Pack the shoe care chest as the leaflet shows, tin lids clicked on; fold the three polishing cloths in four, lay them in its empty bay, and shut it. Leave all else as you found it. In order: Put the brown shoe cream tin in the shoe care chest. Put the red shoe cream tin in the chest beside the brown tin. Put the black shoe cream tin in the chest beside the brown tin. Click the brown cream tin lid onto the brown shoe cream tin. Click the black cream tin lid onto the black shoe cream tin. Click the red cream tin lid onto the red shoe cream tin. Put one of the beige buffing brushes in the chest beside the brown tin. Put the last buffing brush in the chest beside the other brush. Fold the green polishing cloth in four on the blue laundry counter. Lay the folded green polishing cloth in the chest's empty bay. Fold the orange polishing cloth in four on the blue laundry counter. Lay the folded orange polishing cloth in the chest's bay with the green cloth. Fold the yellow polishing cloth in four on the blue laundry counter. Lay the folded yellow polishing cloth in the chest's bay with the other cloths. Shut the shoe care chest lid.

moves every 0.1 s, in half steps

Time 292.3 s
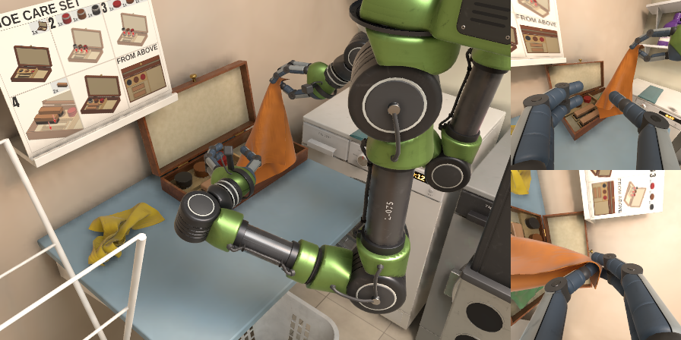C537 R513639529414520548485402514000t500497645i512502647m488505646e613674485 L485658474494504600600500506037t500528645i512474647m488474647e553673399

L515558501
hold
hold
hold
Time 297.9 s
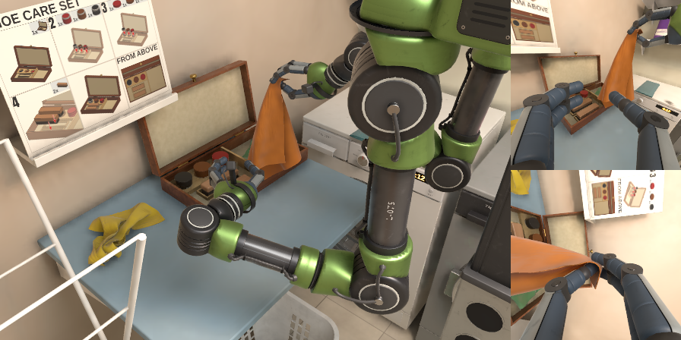C537 R513639529414520548485402514000t500497645i512502647m488505646e613674485 L487665474498505600600500503037t500528645i512474647m488474647e554673398

hold
hold
hold
hold
hold
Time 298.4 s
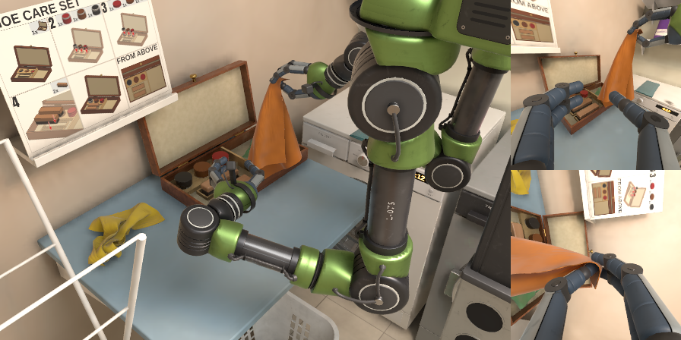C537 R513639529414520548485402514000t500497645i512502647m488505646e613674485 L487665474498505600600500503037t500528645i512474647m488474647e554673398

hold
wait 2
L504500499
L507504503502500501500
R500498498502504500500 L514510509506498501500
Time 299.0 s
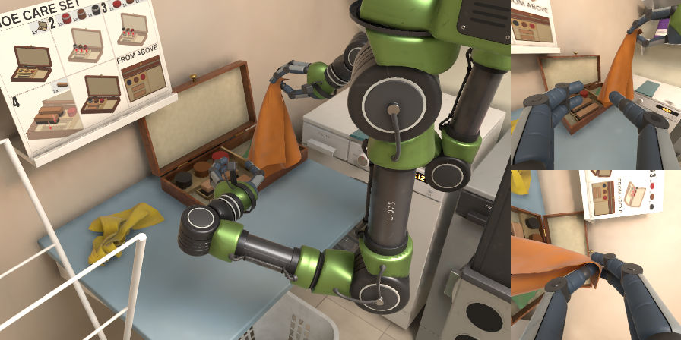C537 R513639529414520548485402514000t500497645i512502647m488505646e613674485 L487666475497505600600500503037t500528645i512474647m488474647e554673398

R499496496502508501500 L523520519511496502500
R497496495502512501500 L535530527515492503500
R496496493502516501500 L545540534521490503500
R494494491502520501500 L553548543525488502500
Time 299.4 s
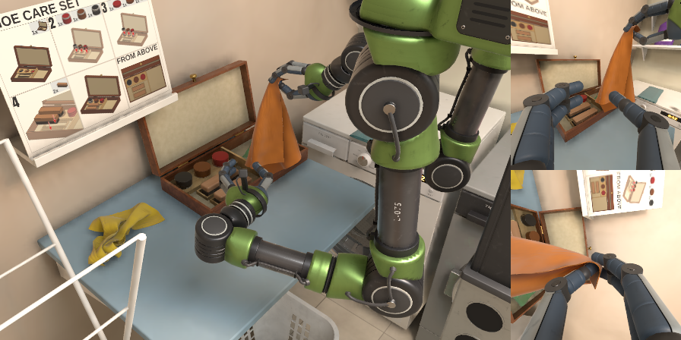C537 R512638529418519554486402514000t500497645i512502647m488505646e612673485 L493671480493495600600501507037t500528645i512474647m488474647e560673396

R493494489502524501500 L558554546528486504500
R491492488503526503500 L559556548526486504500
R491494488505526503500 L559556548526486504500
R491494488505526503500 L557552548526488504500
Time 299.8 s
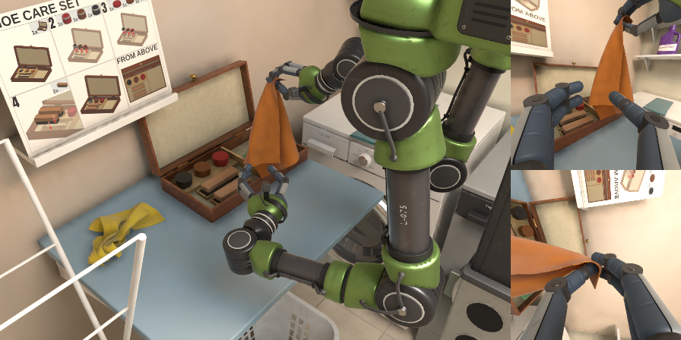C537 R510637527426517566490401514000t500497645i512502648m488505646e609673485 L502679488486479597599501515037t500528645i512474647m488474647e565671390

R491494488504526501500 L550548548523488503500
R491492488503528503500 L544544545519490504500
R489494490502526501500 L537538543515490503500
R491494490502524501500 L533532542513492503500
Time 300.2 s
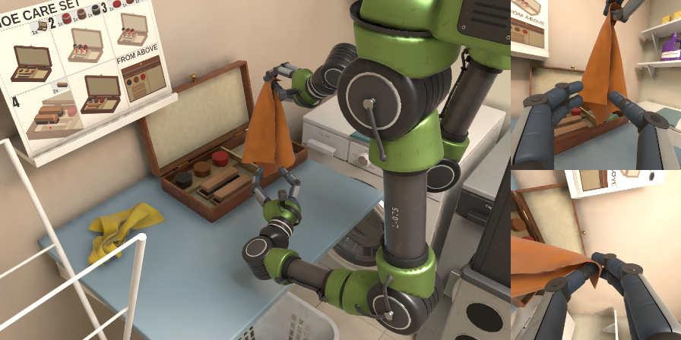C537 R508636526437515576493401513000t500497645i512502648m488505646e603672484 L509686496480468593598501521037t500528645i512474647m488474647e562671386

R494494491502522501500 L526524539511494502500
R496494493502518501500 L520518534509496502500
R499496494502514501500 L516512523506498501500
R499496496 L512508516504498501500
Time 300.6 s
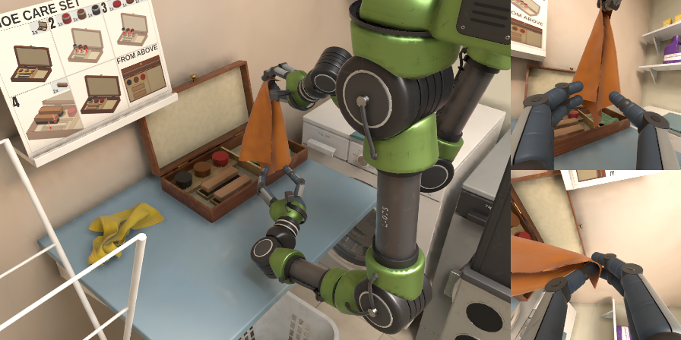C537 R508636525445513583495401513000t500498645i512503648m488505646e599672483 L511690501478463590597500524037t500528645i512474647m488474647e557672387

hold
R501498498500502500500
hold
hold
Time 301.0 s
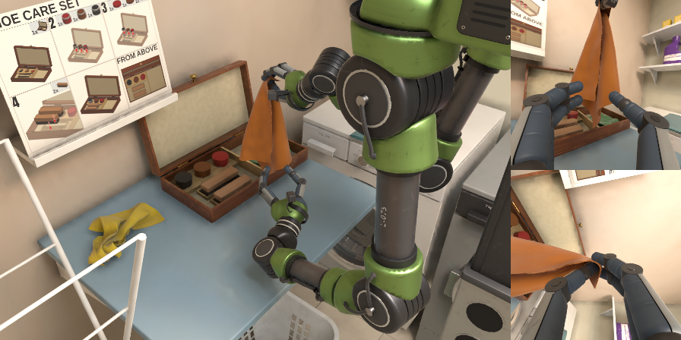C537 R507636525446513583495401513000t500498645i512503648m488505646e598671483 L512690502478462590597500524037t500528645i512474647m488474647e556672388

hold
hold
hold
hold
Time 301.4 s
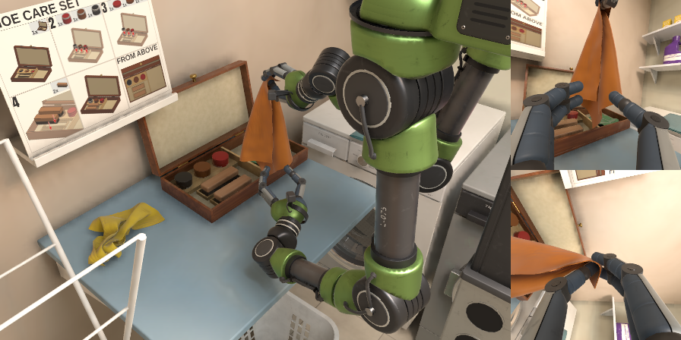C537 R507636525446513583495401513000t500498645i512503648m488505646e598671483 L512690502478463590597500524037t500528645i512474647m488474647e556672388

hold
hold
hold
hold
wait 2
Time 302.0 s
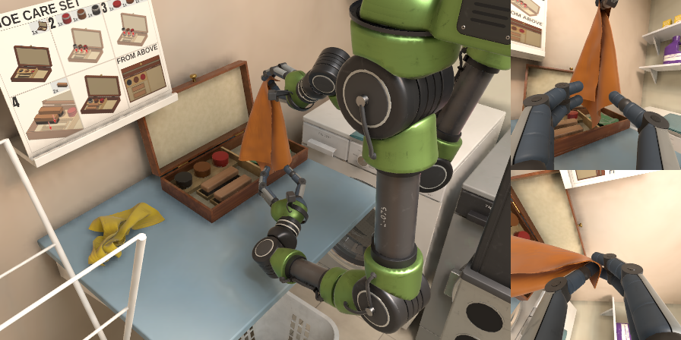C537 R507636525446513583495401513000t500498645i512503648m488505646e598671483 L512690502478463590597500524037t500528645i512474647m488474647e556672388

hold
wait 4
R502496500 L502498500
R502488500e500490500 L502488500e499490502
R502470500e500472500 L502470500e499472502
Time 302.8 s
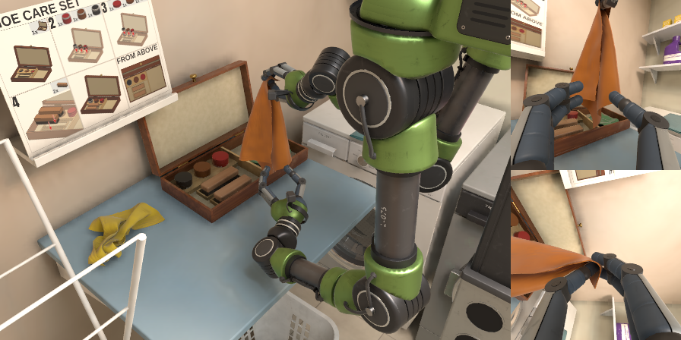C537 R507635525446513583495401513000t500498645i512503648m488505646e598671483 L512690502478463590597500524037t500528645i512474647m488474647e556672388

R502452500e500454500 L502452500e500454500
R504438499e496444501 L504438499e502446500
R504434499e494442499 L504434499e501444498
R504436499e494444499 L504436499e501444498
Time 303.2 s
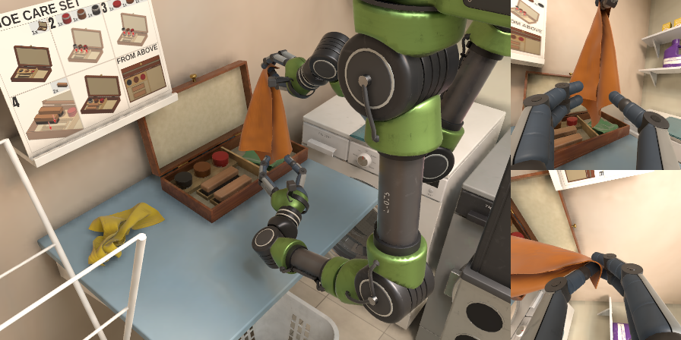C537 R507626525446513583495401513000t500498645i512503648m488505646e597663483 L512681502478463590597500524037t500528645i512474647m488474647e557664387

R502442500e498446500 L502442500e500446502
R502456500e510448500 L502456500e495448505
hold
hold
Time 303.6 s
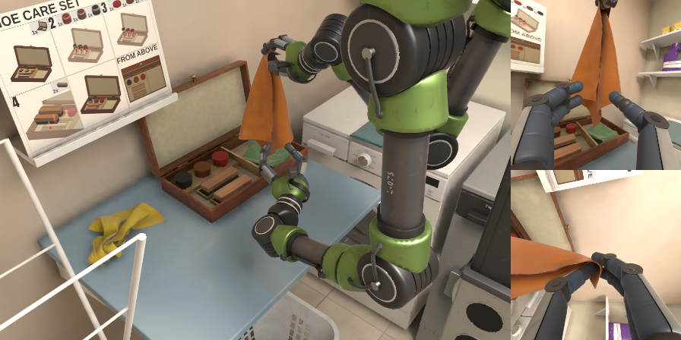C537 R507618525446513583495401513000t500498645i512503648m488505646e598654483 L512673502478463590597500524037t500528645i512474647m488474647e556655387

hold
hold
hold
hold
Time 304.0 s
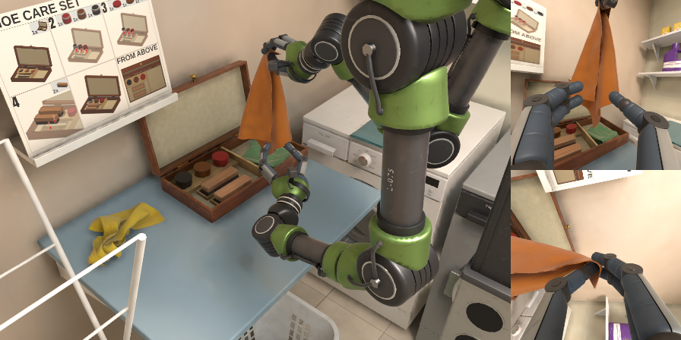C537 R507618525446513583495401513000t500498645i512503648m488505646e598654483 L512673502478463590597500524037t500528645i512474647m488474647e556655388

hold
hold
hold
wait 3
L499506502502498501500
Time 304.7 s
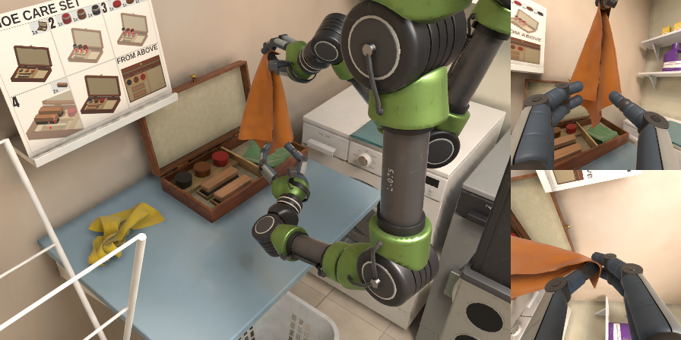C537 R507618525446513583495401513000t500498645i512503648m488505646e598654483 L512673502478463590597500524037t500528645i512474647m488474647e556655388

L496514507507496503500
L487532515513494503500
L479548525520490506500
R502498500 L474554531520488506500
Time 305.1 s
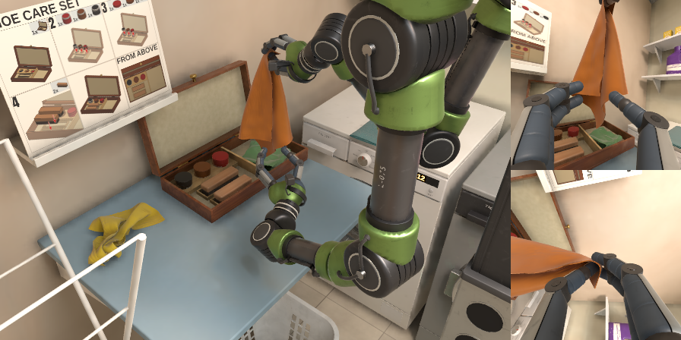C537 R507618525446513583495401513000t500498645i512503648m488505646e598654483 L509678505475455586596500528037t500528645i512474647m488474647e552656393

L473548535520488506500
L472532538515490505500
L472518539511490504500
L474506539507490503500
